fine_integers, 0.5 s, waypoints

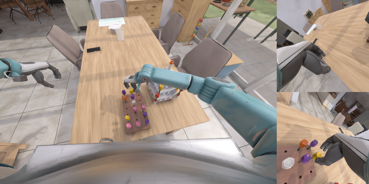R 476 36 151, 0 0 -100, 60 80 0, 37, tips 16 20 125, 21 73 125, 4 73 125. L 419 401 318, 0 0 -100, -99 10 0, 41, tips 15 -19 124, 21 -75 126, 4 -75 125. Base. Head -2 57. Camera 112 -2 672, 54 -2 -84, -4 -100 0
47631,3606,15143,-9926,-29782,50,3748,1552,2050,12482,2086,7285,12525,418,7311,12504,41884,40082,31843,-21039,23301,2,4138,1470,-1893,12397,2107,-7539,12556,380,-7523,12536,0,0,0,-351,9992

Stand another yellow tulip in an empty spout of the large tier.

47680,3590,11636,-9927,-29776,47,3712,1586,2072,12482,2083,7302,12527,423,7238,12496,41880,40076,31861,-21036,23300,0,4186,1479,-1871,12398,2104,-7598,12552,383,-7590,12534,-14,17,0,-357,9992
